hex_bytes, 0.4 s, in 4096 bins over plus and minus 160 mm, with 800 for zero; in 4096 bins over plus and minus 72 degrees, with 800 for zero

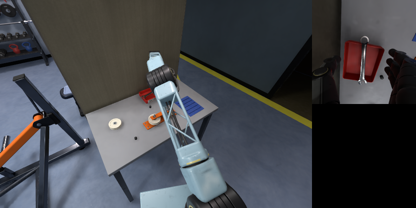R -10 701 958, 0 100 0, 66 -1 -75, 135, tips 0 -81 176, 30 78 179, 0 78 179, -30 78 179. Camera 789, 0 69 73, 100 0 0

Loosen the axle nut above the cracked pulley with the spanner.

81E8057FA7FE7FC7F846080085380280074E7FF8007567FE8007497FF
